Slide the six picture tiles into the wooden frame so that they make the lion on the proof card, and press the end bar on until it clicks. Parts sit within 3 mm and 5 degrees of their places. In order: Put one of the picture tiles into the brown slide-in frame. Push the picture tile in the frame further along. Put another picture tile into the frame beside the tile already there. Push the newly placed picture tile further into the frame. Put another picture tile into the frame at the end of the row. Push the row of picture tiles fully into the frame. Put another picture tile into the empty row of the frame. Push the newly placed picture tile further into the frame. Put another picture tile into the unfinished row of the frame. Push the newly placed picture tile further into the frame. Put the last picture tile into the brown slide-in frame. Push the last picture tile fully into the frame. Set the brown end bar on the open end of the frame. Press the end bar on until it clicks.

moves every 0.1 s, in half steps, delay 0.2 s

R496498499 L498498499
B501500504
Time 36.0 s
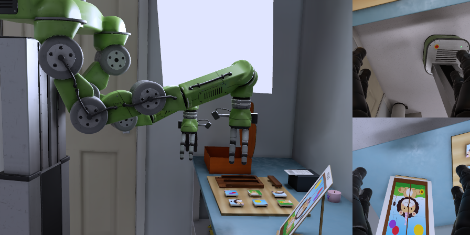C508 R555570541500600500518500598126t518426647i518574647m482574647r482426647e483524521 L520593639500600500482500402126t518574647i518426647m482426647r482574647e453552607

B503501515
R499500498 B506503530
L498500499 B509504545
B512505557
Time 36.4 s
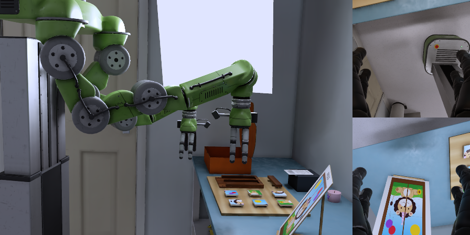C508 R557570547500600500514500599126t518426647i518574647m482574647r482426647e485524524 L518593643500600500486500401126t518574647i518426647m482426647r482574647e452552609

B513506567
B515508574
B515508577
B515507575
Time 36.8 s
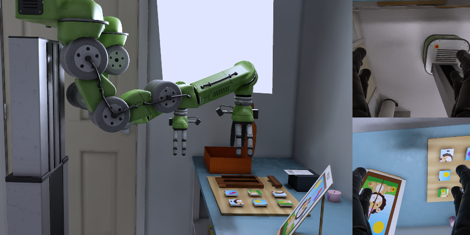C508 R563570575500600500496500600126t518426647i518574647m482574647r482426647e496524540 L506593662500600500504500400126t518574647i518426647m482426647r482574647e448552617

B514506572
B513506564
B510505554
B508504540
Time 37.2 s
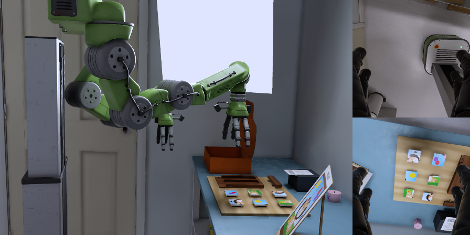C508 R562570607500600499475501597126t518426647i518574647m482574647r482426647e504524558 L489593681500600500525500403126t518574647i518426647m482426647r482574647e441552624

B505502526
hold
hold
hold
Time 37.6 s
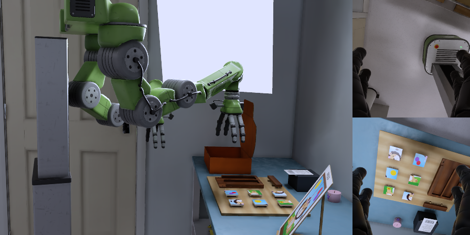C508 R560570620500600499467501594126t518426647i518574647m482574647r482426647e506524566 L481593687500600500533500406126t518574647i518426647m482426647r482574647e438552626

hold
hold
hold
R507504491500490500500t500503500i500497500m500497500r500503500
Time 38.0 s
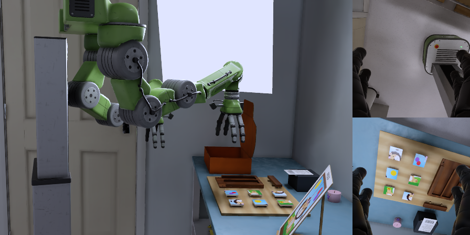C508 R560570619500600500467500595126t518426647i518574647m482574647r482426647e506524566 L481593686500600500533500405126t518574647i518426647m482426647r482574647e438552626

R516512482500476500500t500509500i500491500m500491500r500509500
R535532466500452500500t500512500i500488500m500488500r500512500
R549552453500432500500t500510500i500489500m500489500r500511500e524522482
R558572448502422501500t500507500i500489500m500489500r500511500
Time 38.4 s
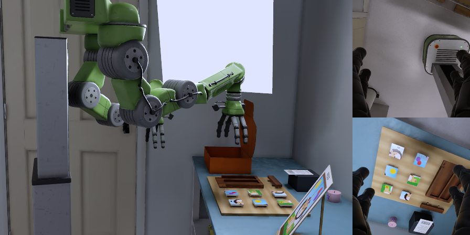C508 R563573616500600499451500587114t518435647i518565647m482565647r482435647e508525565 L481593687500600500533500405126t518574647i518426647m482426647r482574647e438552626

R560586449502420499500t500505500i500489500m500489500r500511500
R560592449501418498500t500505500i500489500m500489500r500511500
R558594448501418498500t500506500i500489500m500489500r500511500
R556592449502422499500t500507500i500489500m500489500r500511500
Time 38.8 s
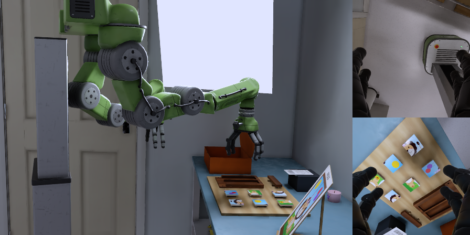C508 R576590606499600499412500547092t518443647i518551647m482552647r482449647e514531561 L481593687500600500533500405126t518574647i518426647m482426647r482574647e438553626

R550590454502432499500t500508500i500491500m500491500r500509500
R534580468501454496500t500509500i500496500m500496500r500504500
R517564484501476496500t500509500i500497500m500497500r500503500
R504542495t500498500
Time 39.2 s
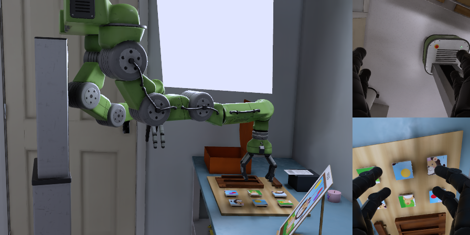C508 R586609597499600500400499502072t518453647i518541647m482541647r482459647e521535558 L481593687500600500533500405126t518574647i518426647m482426647r482574647e438553626

R499520498t500508499i500482497m500482497r500518497
R498506499t500502500i500499500m500499500r500501500
Rt500504500i500503500m500503500r500497500
Rt500501500i500508501m500508501r500492501
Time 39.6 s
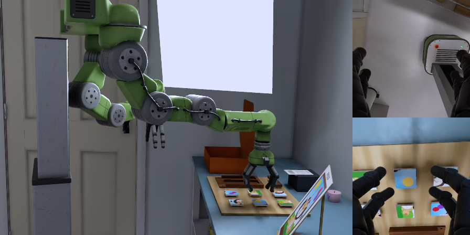C508 R587615597500600500400500498055t518460647i518531646m482531646r482469646e522537558 L481593687500600500533500405126t518574647i518426647m482426647r482574647e438553626

hold
hold
hold
R497496497
hold
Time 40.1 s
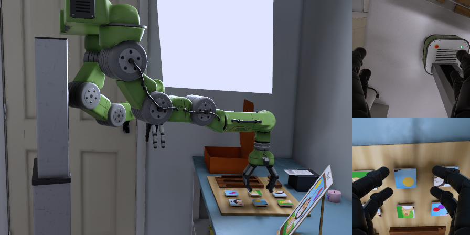C508 R587615597500600500400500498062t518461647i518539647m482539647r482461647e522537558 L481593687500600500533500405126t518574647i518426647m482426647r482574647e438553626

hold
R497498497
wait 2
R497500495e501508498 Le501498502
R498498493e501510498 Le502496501 B500500501
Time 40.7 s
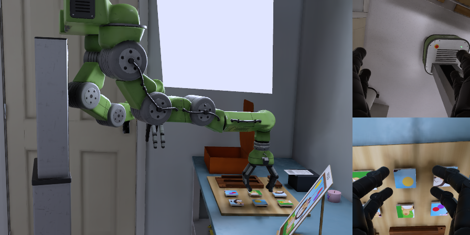C508 R587615597500600500400500498062t518461647i518539647m482539647r482461647e521537558 L481593687500600500533500405126t518574647i518426647m482426647r482574647e438553626

R499498489 B500501503
R500496485500502500500 B501501505
R499500481 B502501506
R500500479500504500500 B502501507
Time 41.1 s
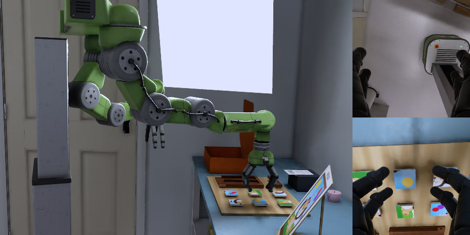C508 R587615597500600500400500497062t518461647i518539647m482539647r482461647e521539558 L480593687500600500533500406126t518574647i518426647m482426647r482574647e438552627

R499500473500504500500 B502502509
R501498469500504500500 B502503511
R500498465500504500500 B502503512
R500498465500506500500 B502503513
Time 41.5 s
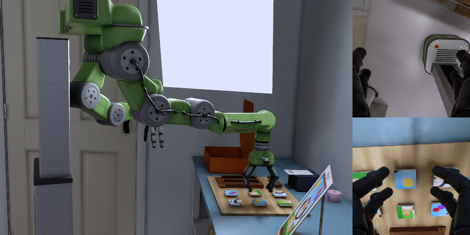C508 R587615596500600500400500498062t518461647i518539647m482539647r482461647e521540558 L478593689500600500535500406126t518574647i518426647m482426647r482574647e437552628

R499498460500506500500 B503503514
R500500454500506500500 B503504516
R502500451500506500500 B503504517
R502500449500508500500 B503504518
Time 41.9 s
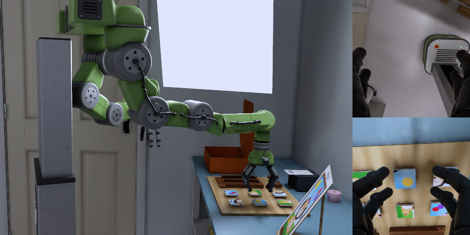C508 R587615596500600500400500498062t518461647i518539647m482539647r482461647e520543559 L474593692500600500539500408126t518574647i518426647m482426647r482574647e435552630

R501498446500508500500 B504504519
R500498442498508499500 B504504521
R500498442498508499500 B504505521
R500500440500508500500 B504505522
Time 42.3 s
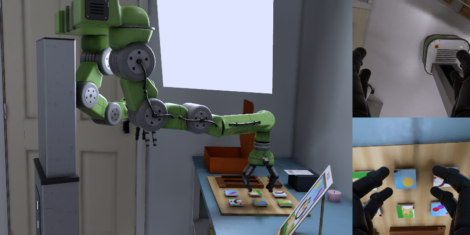C508 R587615596500600501400500498062t518461647i518539647m482539647r482461647e519545560 L468593697500600500544500410126t518574647i518426647m482426647r482574647e432552632

R502500436500508500500 B505505523
R502500434499510502500 B505505524
R502498434499510502500 B505506524
R503498432500510500500 B505506524
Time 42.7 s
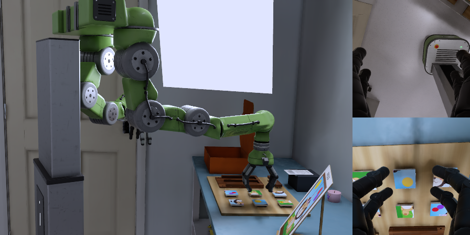C508 R587615596500600500400500497062t518461647i518539647m482539647r482461647e518547562 L460593701500600500549500413126t518574647i518426647m482426647r482574647e429552635

R501498432498510499500 B505505525
R501498430498510499500 B505505526
R502500428500510500500 B505506526
R502500428500510500500e492498471 B505506526
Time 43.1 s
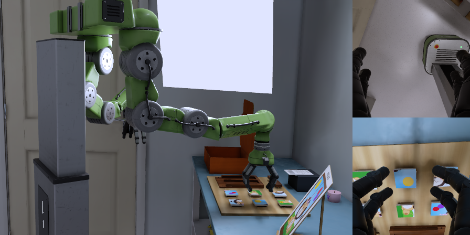C508 R587615597500600500400500498062t518461647i518539647m482539647r482461647e517549564 L452593706500600500555500417126t518574647i518426647m482426647r482574647e425552637

R501500430500510500500 B505506526
R501498430498510499500 B505506526
R502500428498510501500 B505506526
R503498430498510499500 B505506526
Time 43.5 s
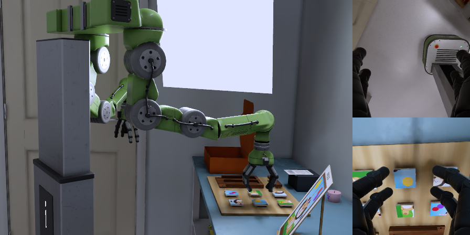C508 R587615597500600501400500498062t518461647i518539647m482539647r482461647e515549567 L442593710500600500562500421126t518574647i518426647m482426647r482574647e420552640

R503500430500510500500 B505506525
R501500430500510500500 B505505525
R501498432500510500500 B505505525
R502498434498510499500 B504505524
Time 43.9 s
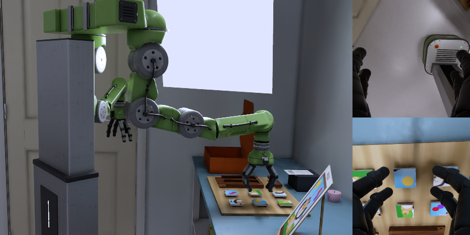C508 R587615597500600501400500497062t518461647i518539647m482539647r482461647e514550571 L432593714500600500567500426126t518574647i518426647m482426647r482574647e416552642

R503498437498510499500 B504506523
R501500438499510502500 B504505523
R500498440500508500500 B505505522
R502500442500508500500 B504504521
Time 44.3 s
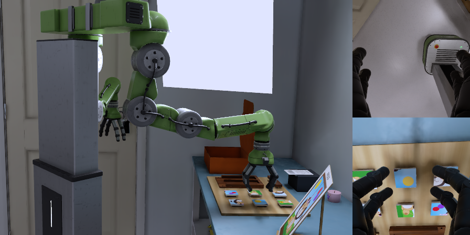C508 R587615597500600500400500497062t518461647i518539647m482539647r482461647e513551575 L423593716500600500572500431126t518574647i518426647m482426647r482574647e412552643

R503500445498508499500 B504505520
R502500449498508499500 B504504519
R499498452500506500500 B504504517
R500498454500506500500 B503504516
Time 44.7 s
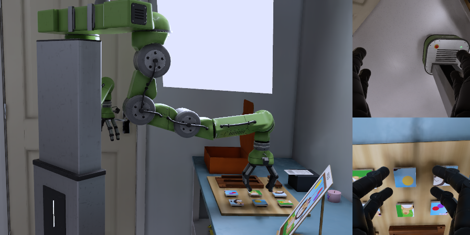C508 R587615597500600500400500497062t518461647i518539647m482539647r482461647e512551578 L415593718500600500576500435126t518574647i518426647m482426647r482574647e408552645

R502498457500506500500 B503504516
R501500461500506500500 B503503515
R502498465500506500500 B502502513
R501500469 B502502511
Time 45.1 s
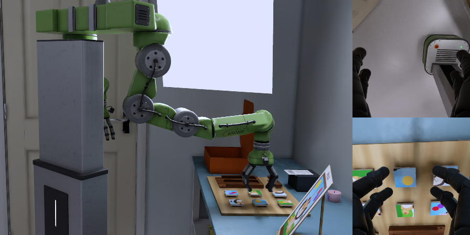C508 R587615598500600501400500497062t518461647i518539647m482539647r482461647e511551581 L408593719500600500579500439126t518574647i518426647m482426647r482574647e405552645

R502498471498504499500 B502502510
R501500475 B502502508
R499498481500502500500 B501502507
R498498485500502500500 B501502505
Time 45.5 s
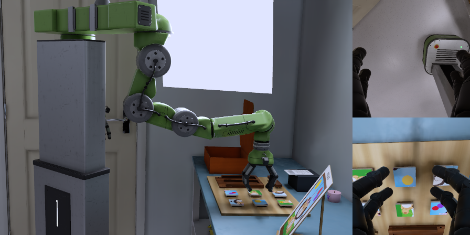C508 R587615598500600500400500497062t518461647i518539647m482539647r482461647e511551583 L404593719500600500581500441126t518574647i518426647m482426647r482574647e403552646

R499498489 B501501504
R498500493 B501500503
R499500489500502500500
R499500483 B500500501
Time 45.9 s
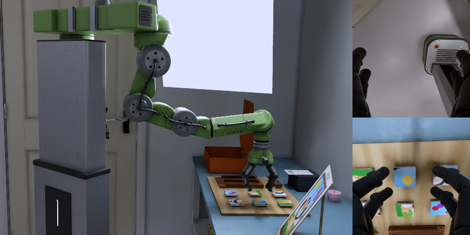C508 R587615598500600500400500497062t518461647i518539647m482539647r482461647e511551584 L402593720500600500582500443126t518574647i518426647m482426647r482574647e403552646

R497498480500504500500 B501500503
R495498480 B502500506
R494498477500504500500e495494495 B503499508
R493500473500504500500e494492492 Le500500500 B504499510
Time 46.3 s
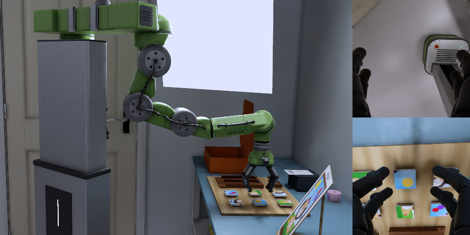C508 R587615596500600500400500498062t518461647i518539647m482539647r482461647e510551584 L401593720500600500582500443126t518574647i518426647m482426647r482574647e402552646

R491500466500504500500 B506499513
R489500457500506500500 B506499515
R490498454500506500500 B507498516
R488498449500508500500 B507498518
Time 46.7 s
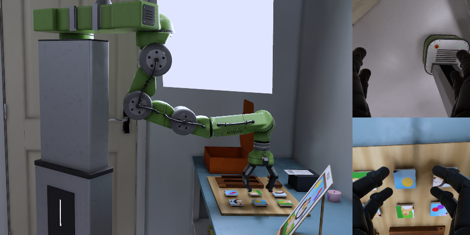C508 R587615596500600500400500498062t518461647i518539647m482539647r482461647e510550586 L399593720500600500584500446126t518574647i518426647m482426647r482574647e402552646

R487498444500508500500 B508498520
R485500442498508499500 B509498522
R484498439498508499500 B510498522
R485498437499510502500 B510498523
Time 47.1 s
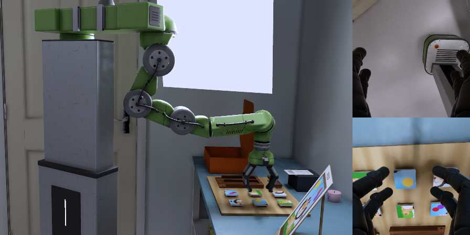C508 R587615596500600501400500498062t518461647i518539647m482539647r482461647e510551590 L394593720500600500587500450126t518574647i518426647m482426647r482574647e401552647

R483500435499510502500 B509498524
R484500433500510500500 B510498525
R482500432498510499500 B510498525
R482498432498510499500 B510498525
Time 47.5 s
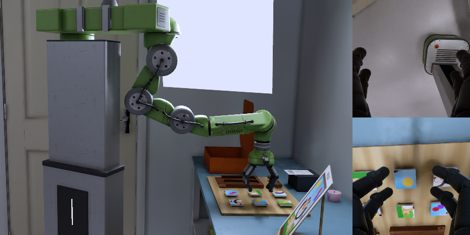C508 R587615596500600500400500498062t518461647i518539647m482539647r482461647e510551595 L388593720500600500590500457126t518574647i518426647m482426647r482574647e401552647

R482500432500510500500 B510497525
R484498433500510500500 B510497525
R485500435498510501500 B510498524
R486500438498508501500 B510498523
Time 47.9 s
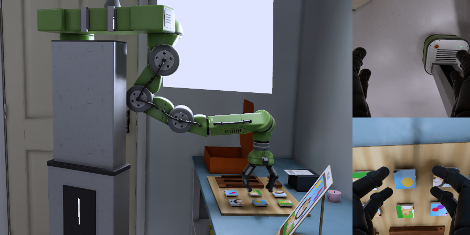C508 R587615596500600501400500498062t518461647i518539647m482539647r482461647e510551601 L382593720500600500593500463126t518574647i518426647m482426647r482574647e400552648

R485500442500508500500 B509498522
R487498444500508500500 B508498521
R486498446500508500500 B508499519
R487498451498508499500 B507498518
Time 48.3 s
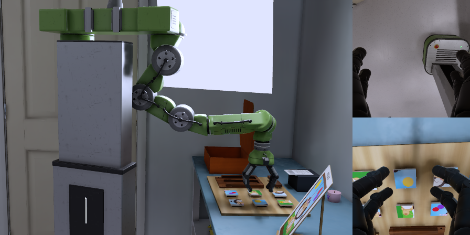C508 R587615597500600501400500498062t518461647i518539647m482539647r482461647e511551607 L377593719500600500595500469126t518574647i518426647m482426647r482574647e399552648

R489500457498506499500 B506498516
R492500462500506500500 B506499514
R493500467500504500500 B505499511
R493500473500504500500 B504499509
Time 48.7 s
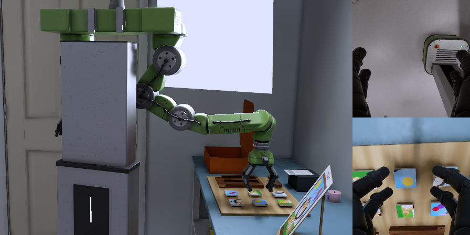C508 R587615597500600500400500498062t518461647i518539647m482539647r482461647e511551611 L373593718500600500597500474126t518574647i518426647m482426647r482574647e398552649

R495498480 B503499507
R496500486 B502500505
R498498493
hold
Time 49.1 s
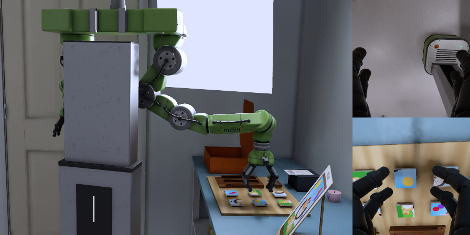C508 R587615597500600501400500497062t518461647i518539647m482539647r482461647e512551613 L371593718500600500597500477126t518574647i518426647m482426647r482574647e398552649

hold
R499500498
hold
hold
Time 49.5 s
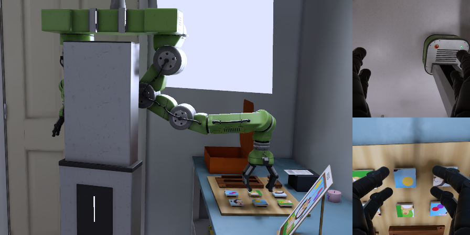C508 R587615597500600501400500497062t518461647i518539647m482539647r482461647e512551613 L370593717500600500597500477126t518574647i518426647m482426647r482574647e398552649

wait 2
R501502498
R503508497e504514499 Le500498500
R503512497
R505516495
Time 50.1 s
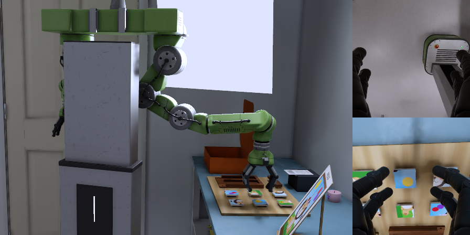C508 R587615596500600501400500497062t518461647i518539647m482539647r482461647e512552613 L370593717500600500597500477126t518574647i518426647m482426647r482574647e398551649

R505518495499498502500
R507520496
R507520496
R507520496
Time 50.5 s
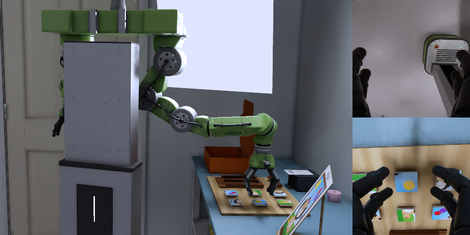C508 R588619596499600500400499496062t518461647i518539647m482539647r482461647e514554613 L370593717500600500597500477126t518574647i518426647m482426647r482574647e398551649

R505518495
R507514496
R505510497
R504506499
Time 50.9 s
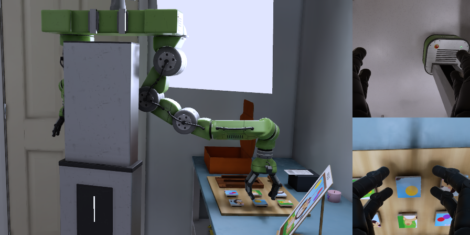C508 R590623595499600500400499496062t518461647i518539647m482539647r482461647e516555612 L370593717500600500597500477126t518574647i518426647m482426647r482574647e398551649

R502504499
hold
R500498500
hold
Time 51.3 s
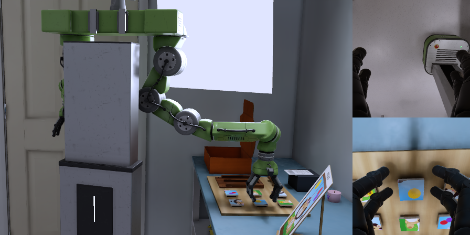C508 R591624595499600500400499496062t518461647i518539647m482539647r482461647e517555612 L370593717500600500597500477126t518574647i518426647m482426647r482574647e398551649

R500498500
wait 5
Re500634500
Re500634500
Re500634500
Re500634500
Re500634500
Re500634500
Re500634500
hold
hold
hold
Re493518502
Re493536502
Re496548501
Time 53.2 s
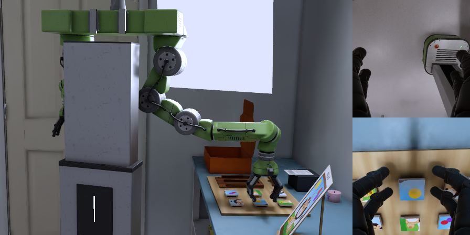C508 R591624595499600500400499496062t518461647i518539647m482539647r482461647e517556612 L370593717500600500597500477126t518574647i518426647m482426647r482574647e398551649

Re496550501
R498500501
hold
Re496558501
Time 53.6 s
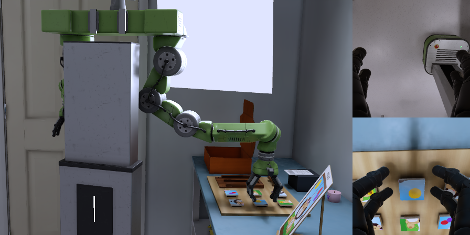C508 R591624595500600500400500496062t518461647i518539647m482539647r482461647e516557612 L370593717500600500597500477126t518574647i518426647m482426647r482574647e398551649

R501498498
Re498562499
Re498564501
Re496562501
Re496564501
Re496564501
Re496564501
Re496564501
Re496562501
Re496562501
R498500499501500498500
hold
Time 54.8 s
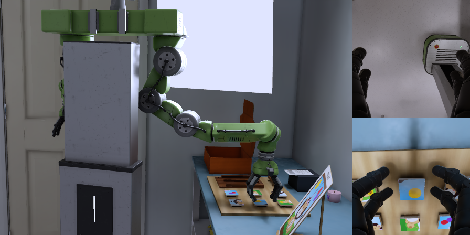C508 R591624595499600500400499496062t518461647i518539647m482539647r482461647e516557612 L370593717500600500597500477126t518574647i518426647m482426647r482574647e398551649

hold
R505498504503500497500
R512498510506500493500
R521496521512500487500
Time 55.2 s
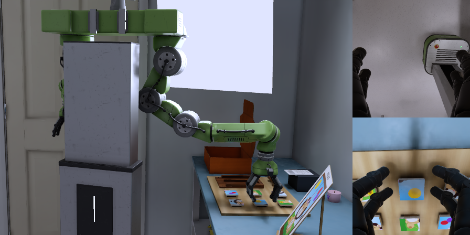C508 R591624596501600501400501496062t518461647i518539647m482539647r482461647e516558612 L370593717500600500597500477126t518574647i518426647m482426647r482574647e398551649

R531494530518502480500
R536492535524502476500
R538488536526502476500
R532488532522504479500
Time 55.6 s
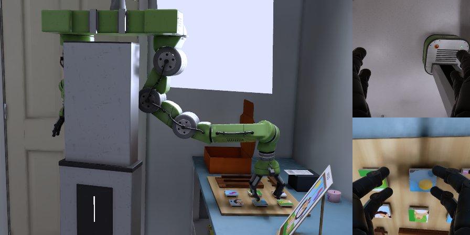C508 R598623602513598512401513498062t518461647i518539647m482539647r482461647e515560612 L370593717500600500597500477126t518574647i518426647m482426647r482574647e398551649

R526488524518504482500
R522492517513504485500
R521490514512504487500
R517494513512504489500
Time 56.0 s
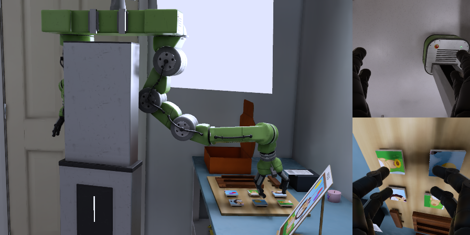C508 R604621608525594524403526503062t518461647i518539647m482539647r482461647e514563612 L370593717500600500597500477126t518574647i518426647m482426647r482574647e398551649

R512496510509502490500
R506494508506500493500
R498494501502500501500
R486502492494498507500
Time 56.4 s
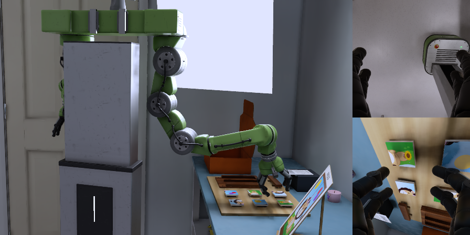C508 R607619610532590529405532506062t518461647i518539647m482539647r482461647e514576612 L371593717500600500597500477126t518574647i518426647m482426647r482574647e398551649

R472512480485496515500
R463518471479494521500
R460518466476494524500
R461516462476496524500
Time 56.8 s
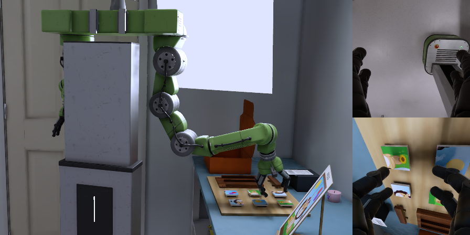C508 R602621606524595522403524502062t518461647i518539647m482539647r482461647e515576612 L370593717500600500597500477126t518574647i518426647m482426647r482574647e398551649

R457512461476498526500
R459508461476498524500
R467504470480498519500
R479502479486498513500
